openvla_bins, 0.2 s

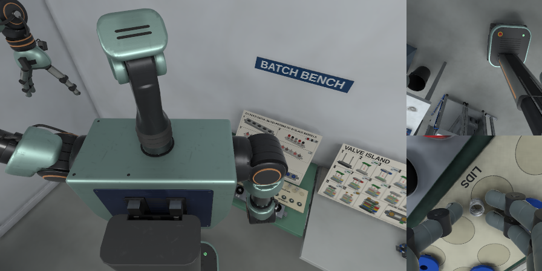R 210 233 1205, -1 66 75, -29 -72 63, 21, tips 0 -20 145, 12 19 147, -12 19 147. L -486 -144 705, -1 67 75, 100 1 0, 126, tips 0 75 145, 12 -74 147, -12 -74 147. Base. Camera 1882, 1 -66 -75

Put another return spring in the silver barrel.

128 128 128 128 128 128 39 128 130 128 128 126 128 128 126 128 128 128 128 128 128 128 255 128 128 128 128 128 128 128 128 128 128 128 128
